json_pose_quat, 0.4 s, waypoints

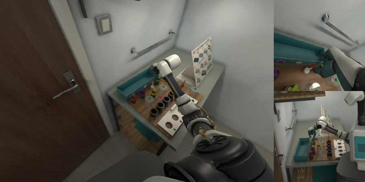R 547 -443 132, 9 -1 -100, 98 -18 9, 7, tips 15 31 124, 16 63 125, 6 44 75, -10 40 66, -21 39 60. Base. Head -28 45. Camera 88 -43 623, 59 -33 -74, -47 -88 2
{"arm": {"position": [0.547, -0.443, 0.132], "rotation": [0.033, 0.767, 0.641, 0.029], "gripper": 0.007, "thumb": [0.015, 0.031, 0.124], "index": [0.016, 0.063, 0.125], "middle": [0.006, 0.044, 0.075], "ring": [-0.010, 0.040, 0.066], "little": [-0.021, 0.039, 0.060]}, "base": [0.000, 0.000, 0.000], "head": [-0.489, 0.786]}

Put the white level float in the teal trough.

{"arm": {"position": [0.545, -0.442, 0.099], "gripper": 0.008, "thumb": [0.015, 0.030, 0.124], "index": [0.015, 0.063, 0.125], "middle": [0.006, 0.044, 0.074]}}
